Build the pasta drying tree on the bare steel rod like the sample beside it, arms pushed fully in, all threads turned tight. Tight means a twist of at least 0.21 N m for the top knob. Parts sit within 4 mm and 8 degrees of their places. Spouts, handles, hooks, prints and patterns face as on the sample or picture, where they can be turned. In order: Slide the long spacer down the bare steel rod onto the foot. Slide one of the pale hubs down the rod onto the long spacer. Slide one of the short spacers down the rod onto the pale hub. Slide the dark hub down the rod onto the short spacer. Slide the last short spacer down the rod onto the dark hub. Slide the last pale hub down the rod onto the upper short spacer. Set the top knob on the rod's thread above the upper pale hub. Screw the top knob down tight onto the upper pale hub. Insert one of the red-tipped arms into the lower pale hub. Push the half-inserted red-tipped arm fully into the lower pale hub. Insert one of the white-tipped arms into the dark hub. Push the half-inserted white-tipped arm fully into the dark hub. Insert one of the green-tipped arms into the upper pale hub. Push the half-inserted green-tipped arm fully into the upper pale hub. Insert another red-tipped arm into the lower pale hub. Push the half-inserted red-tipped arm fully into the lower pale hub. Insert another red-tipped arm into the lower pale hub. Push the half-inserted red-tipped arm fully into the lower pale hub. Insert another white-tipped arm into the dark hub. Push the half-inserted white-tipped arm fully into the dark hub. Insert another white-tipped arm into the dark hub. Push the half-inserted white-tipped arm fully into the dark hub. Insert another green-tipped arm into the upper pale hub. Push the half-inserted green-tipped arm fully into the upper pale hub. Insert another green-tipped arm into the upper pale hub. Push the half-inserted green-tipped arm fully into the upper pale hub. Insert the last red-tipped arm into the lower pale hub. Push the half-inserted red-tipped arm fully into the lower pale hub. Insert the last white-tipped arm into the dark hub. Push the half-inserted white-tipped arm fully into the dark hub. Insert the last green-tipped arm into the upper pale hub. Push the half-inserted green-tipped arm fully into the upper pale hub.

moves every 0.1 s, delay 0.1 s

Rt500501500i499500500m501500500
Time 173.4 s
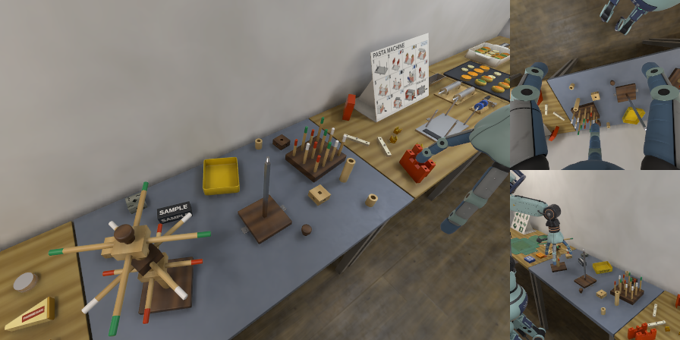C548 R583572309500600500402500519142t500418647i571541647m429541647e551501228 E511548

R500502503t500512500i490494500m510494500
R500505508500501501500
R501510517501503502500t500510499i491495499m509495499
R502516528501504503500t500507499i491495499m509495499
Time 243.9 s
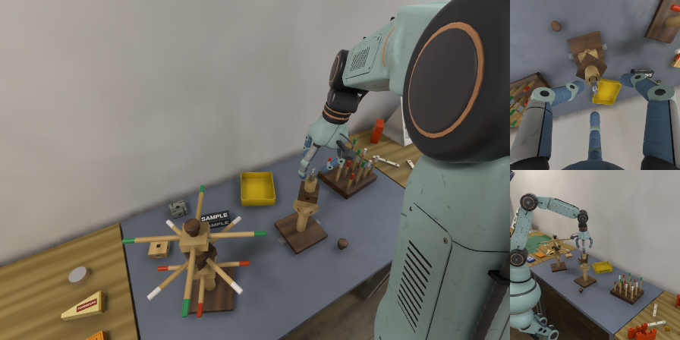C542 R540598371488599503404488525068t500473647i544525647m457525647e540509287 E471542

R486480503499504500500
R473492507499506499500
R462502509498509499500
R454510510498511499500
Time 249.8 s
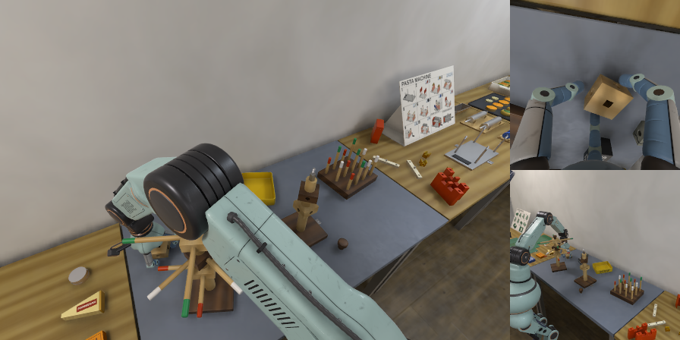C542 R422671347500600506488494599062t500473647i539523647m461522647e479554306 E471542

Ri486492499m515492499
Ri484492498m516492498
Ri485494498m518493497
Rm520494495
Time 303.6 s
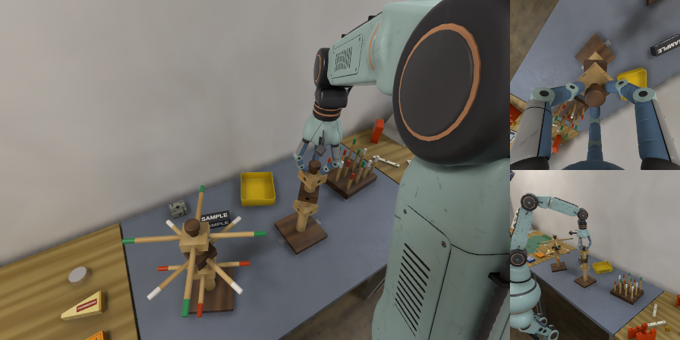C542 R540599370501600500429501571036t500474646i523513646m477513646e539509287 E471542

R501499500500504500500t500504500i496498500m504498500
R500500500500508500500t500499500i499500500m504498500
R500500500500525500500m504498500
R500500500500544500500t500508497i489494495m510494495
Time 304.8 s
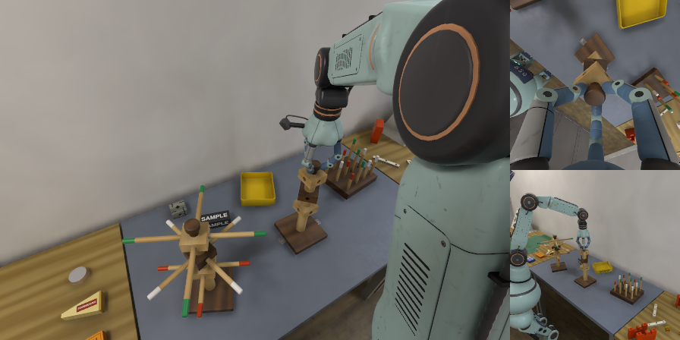C542 R540599370501600500573500568026t500478646i520509646m485513646e539509287 E471542

R500500501500554500500t500521490i471489483m522480484
R500500501500553500500t500522489i470490482m522479483
R500500501500540500500i469491482m521477483
R500499500500527499500i469496483m518473483
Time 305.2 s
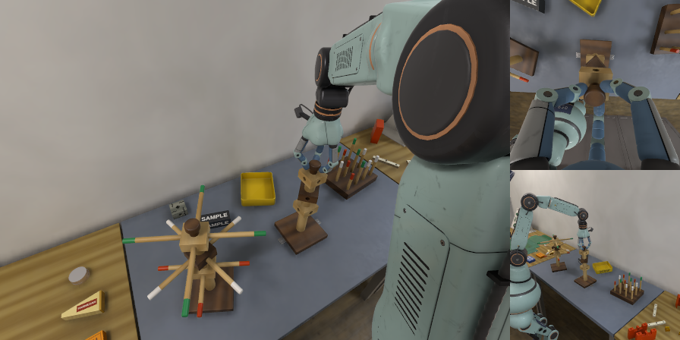C542 R540599370500600500600500495025t500479646i520504645m488517645e539509288 E471542

R500499499500520499500i469499484m517470483
R500499499500518500500i469501484m515468483
R500500499500500500500t500521489i469503485m514466483
Ri469504485m513465482
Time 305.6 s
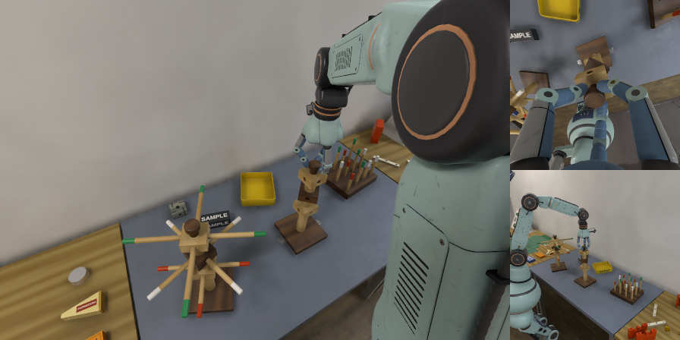C542 R540599370500600500593500463024t500480645i518501644m490519645e539510287 E471542

Ri469505485m513464482
hold
Rt501522488i470506485m513463481
Rt501521489i471505486m514464481
R499500498500499500500t500510495i486499494m509482492
R499499496500498500500t500499500i500499500m501500500
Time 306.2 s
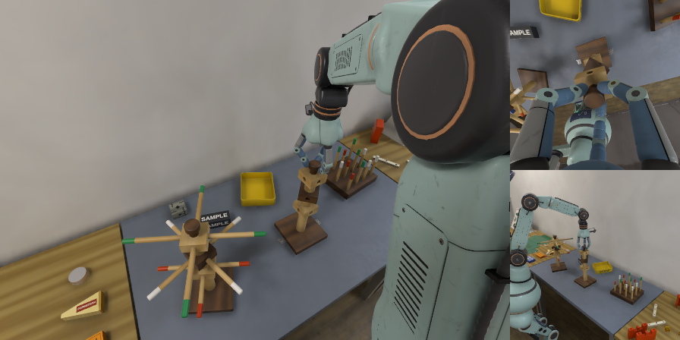C542 R540599371500600500595500469024t500480645i517503645m488519645e539510288 E471542

R499499496500497500500t500498500i502501500m498501500
R499499497500496500500t500496500i502503500m496502500
Rt500494500i505507500m491501500
R500500499500498500500t500493500i506508500m490497501
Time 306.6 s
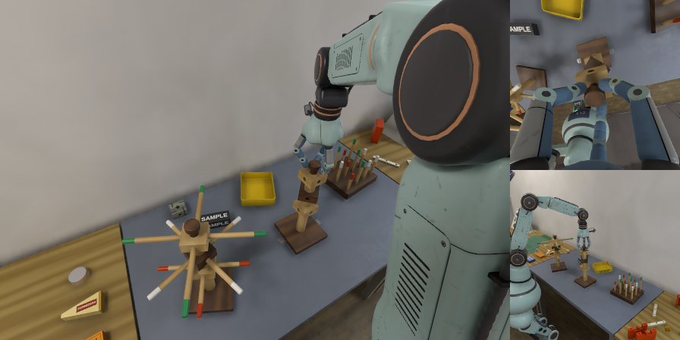C542 R540599370500600500596500473030t500477646i522503645m487520645e539509287 E471542

Rt500497501i506509501m492496502
Ri501507501m495496501
hold
R500496500i498502500m499498500
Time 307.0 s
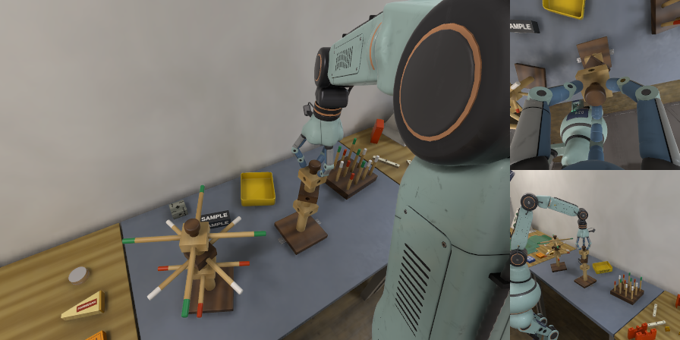C542 R540599370500600500597500475042t500471646i527513646m477517647e539509287 E471542

R500490499m499499500
R501483500i499500500m499499500
R502477501501500499500
R505479504504500498500
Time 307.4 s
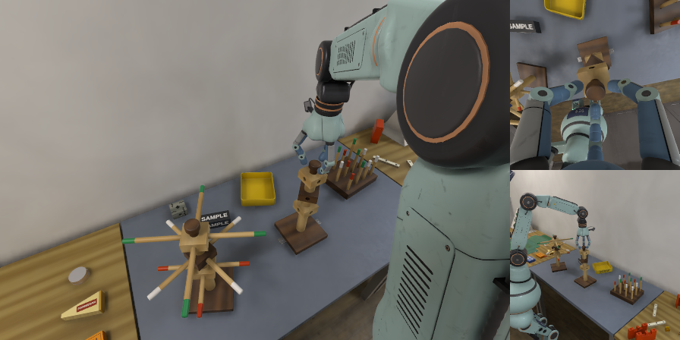C542 R540595370500600500597500475042t500471647i526515646m475515647e539509286 E471542

R509488508508499497500
R514497512512498495500
R518504514515497494500
R519510515517497493500
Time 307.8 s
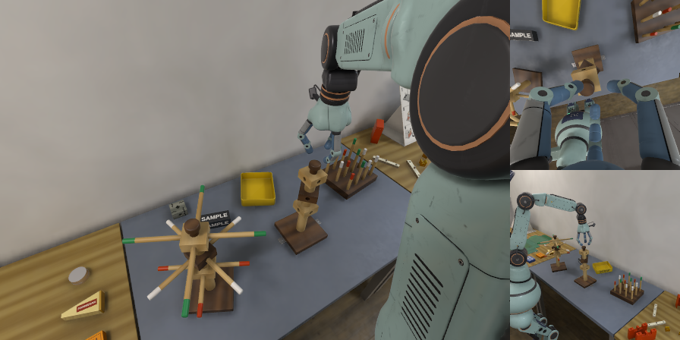C542 R544589373505599511597498476041t500471647i525515646m475515647e539507281 E471542

R519515514517497493500
R519519514517497493500
R520520513517496494500
R520523513518496494500
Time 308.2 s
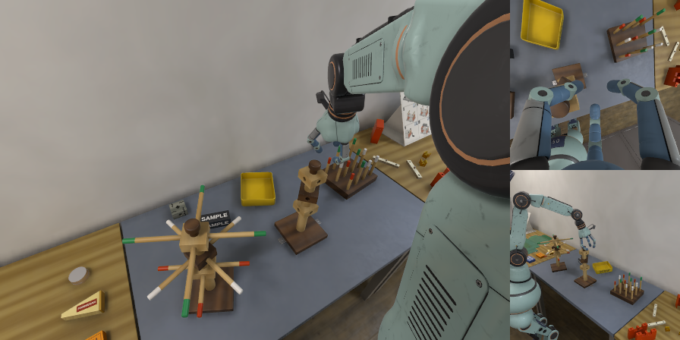C542 R552595380513593535598494479041t500471647i525515646m475515647e539506277 E471542

R521524512518496495500
R521525511517495496500
R522525511517494496500
R523524510517494497500
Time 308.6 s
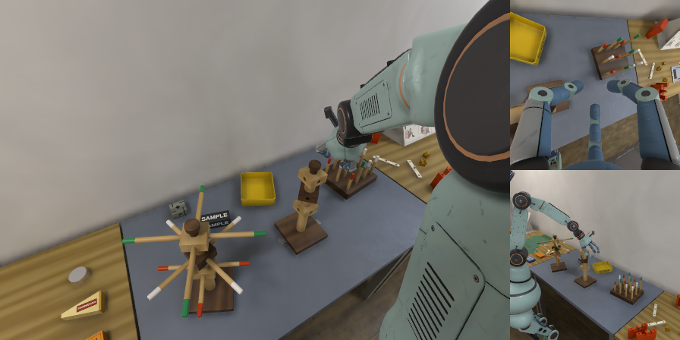C542 R561604387516579558598491484041t500471647i525515646m475515647e540506278 E471542

R523524510516493498500
R524524509515492499500
R525524509515491500500
R526524509515491500500
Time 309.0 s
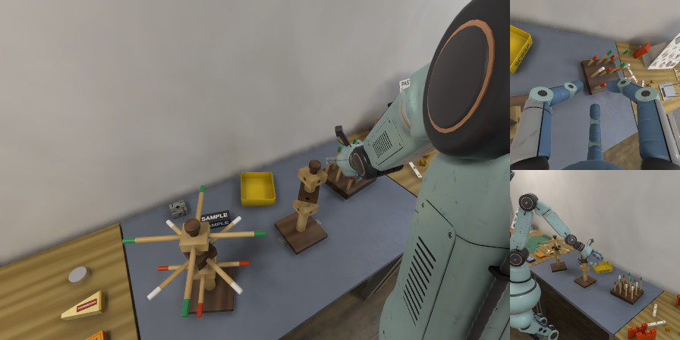C542 R571614391511563577599491493041t500471647i525515646m475515647e545510289 E471542

R526524509515490501500
R526524508515490501500
R525524508516489502500
R525525509516489502500
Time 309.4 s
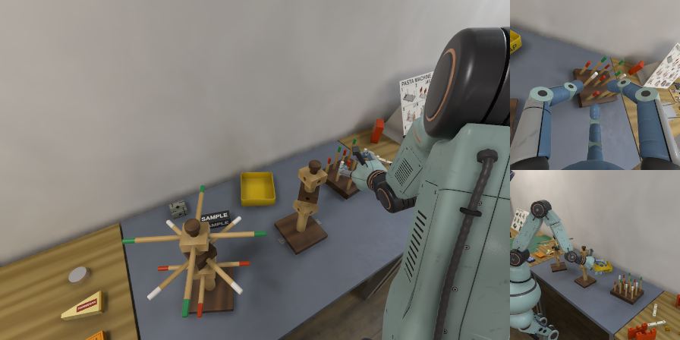C542 R582624395498545589600492506041t500471647i525515646m475515647e558520306 E471542

R525526509515489502500
R523526509515490502500
R520527510514491502500
R515526511510492502500
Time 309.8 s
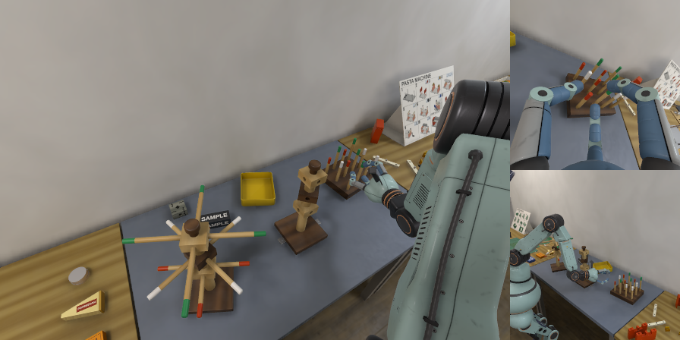C542 R591635399482524595598493520041t500471647i525515646m475515647e578539320 E471542

R508522512506495501500
R502516510503498500500
R499510507
R500505504
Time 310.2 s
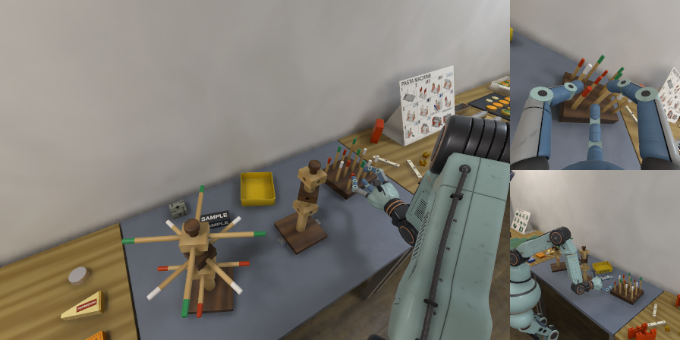C542 R595644404474513596596492527041t500471647i525515646m475515647e587554327 E471542

hold
hold
hold
Rt500504501i499500501m501499501
Rt500518502i495499504m504497503
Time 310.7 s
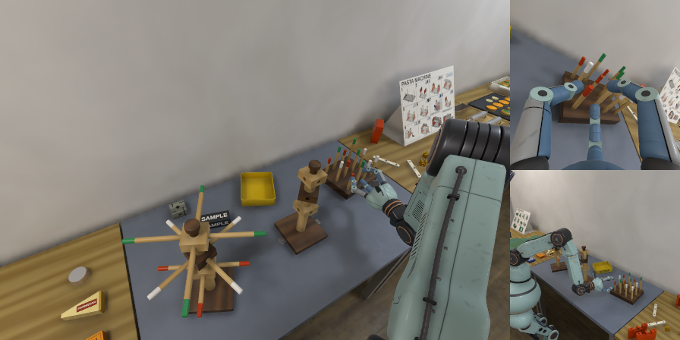C542 R595646405474513596596492527041t500471647i525515646m475515647e587555327 E471542

Rt500539497i492499508m506496506
Rt500552485i490498507m508495507
Rt500543482i491498504m508495505
Rt500523486m506496502
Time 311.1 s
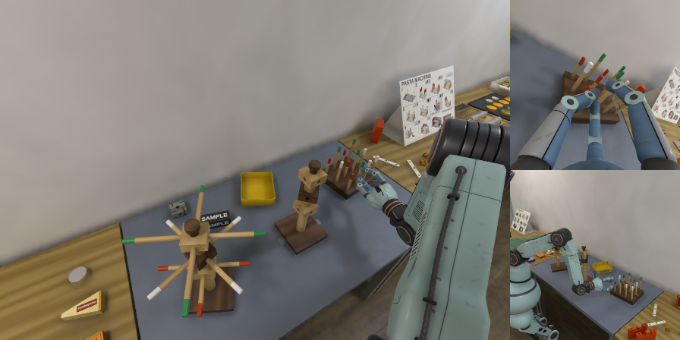C542 R595646405474513596596492527023t500509645i520515654m479512653e587555327 E471542

Rt500509493i495498500
Rt500503497
Rt500501500
Rt500491507
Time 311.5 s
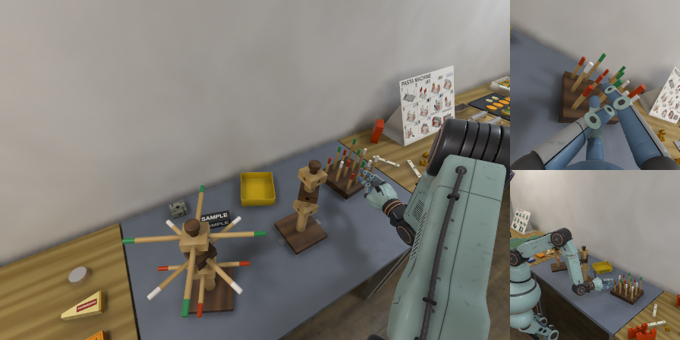C542 R595646405474513596596492527030t500533631i513513656m484508655e587555327 E471542

hold
hold
Rt500493504
Rt500491505
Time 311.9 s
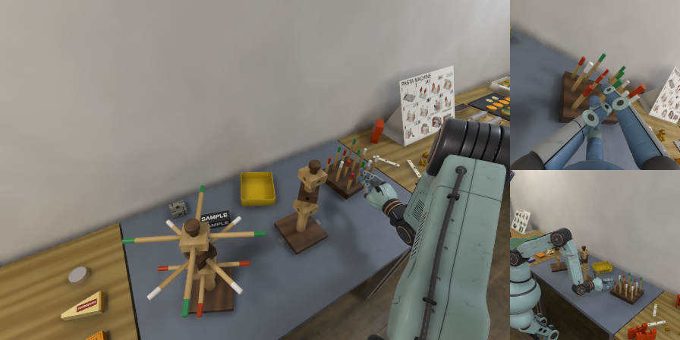C542 R595646405474513596596492527024t500525637i512512655m485508655e587555327 E471542

Rt500490505
Rt500490505
Rt500490505
Rt500490504
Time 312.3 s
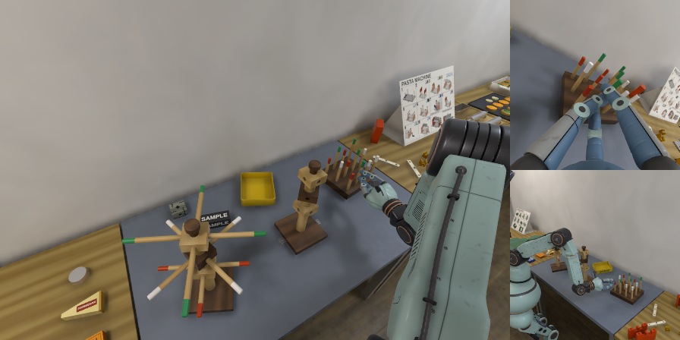C542 R595646405474513596596492527016t500514643i512512655m485508655e587555327 E471542

Rt500490504
Rt500490504
Rt500489503
Rt500488503
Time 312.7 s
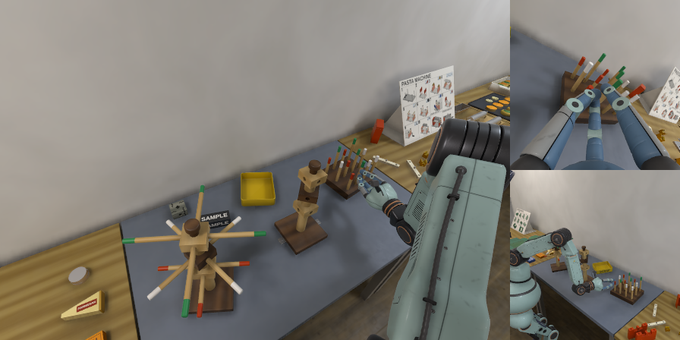C542 R595646405474513596596492527008t500501648i512512655m485508655e587555327 E471542

Rt500489503
Rt500489502
Rt500489501
Rt500489501
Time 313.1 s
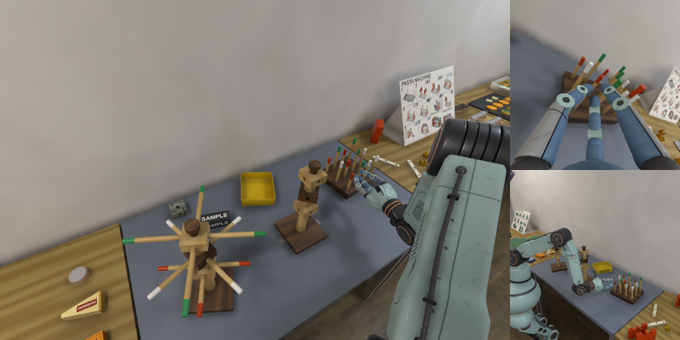C542 R595646405474513596596492527016t500487652i512512655m485508655e587555327 E471542

Rt500490499
Rt500492498
Rt500492498
Rt500492498
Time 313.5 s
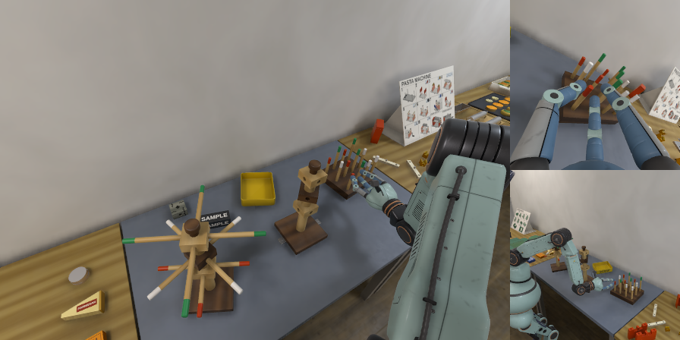C542 R595646405474513596596492527024t500474651i512512655m485508655e587555327 E471542

Rt500492498
Rt500496498
Rt500500498
Rt500503498
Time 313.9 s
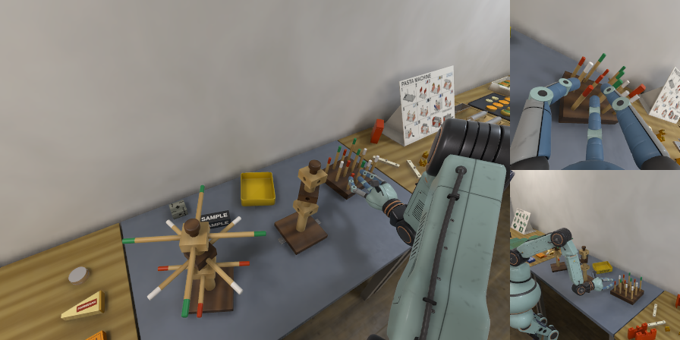C542 R595646405474513596596492527030t500465649i512512655m485508655e587555327 E471542

Rt500502499
R500502502t500501499
R500506505501500501500t500501499
R500511508t500501499
R499516511t500502498
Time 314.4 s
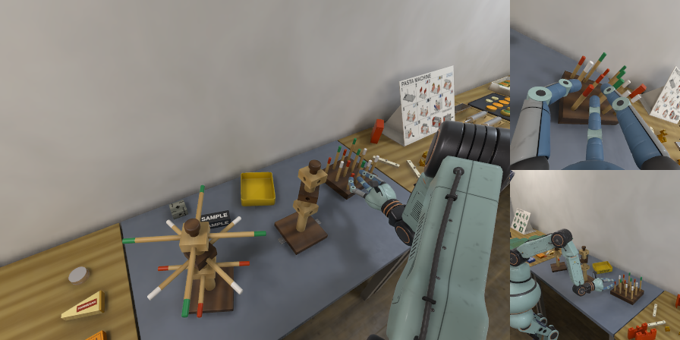C542 R596647406474512596596492527028t500469646i512512655m485508655e587557328 E471542

R497516513t500503498
R495514512t500503498
R495509509501500500500
R496506506
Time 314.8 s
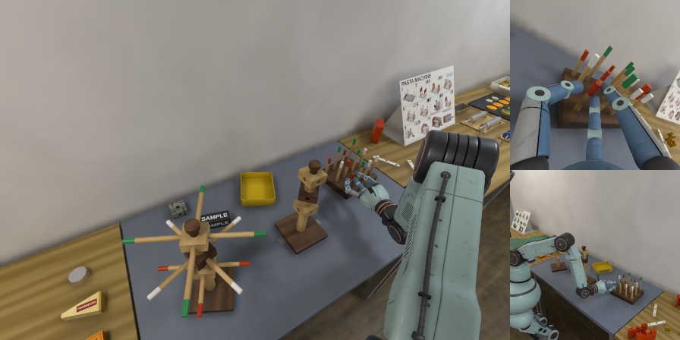C542 R594654411474512596596492527026t500472644i512512655m485508655e587564332 E471542

R498503504500500500500t500499501
Rt500498502
Rt500497502
Rt500497502
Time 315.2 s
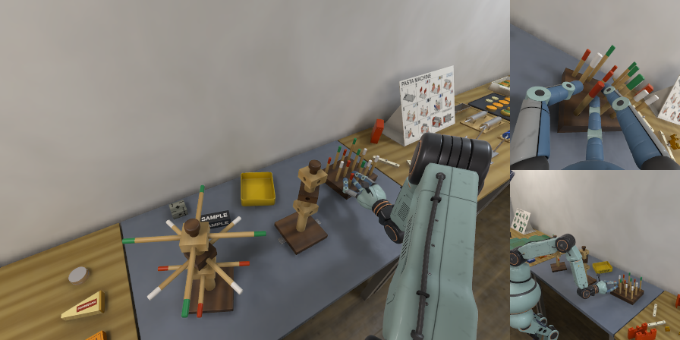C542 R593655413474511596596492527027t500471645i512512655m485508655e586566333 E471542

Rt500500501
Rt500503503
Rt500503503
Rt500505502
Rt500509499
